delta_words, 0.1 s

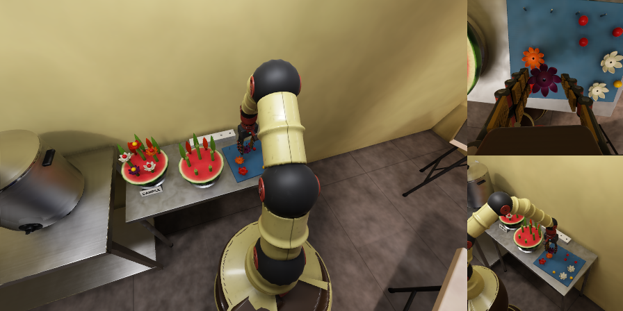R 71 836 670, 0 100 1, 88 -1 47, 55. Camera 983, 0 80 59, 100 0 0

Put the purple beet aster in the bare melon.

R left 38 up 33 near 16 tipnear 1 cw 2 close 1
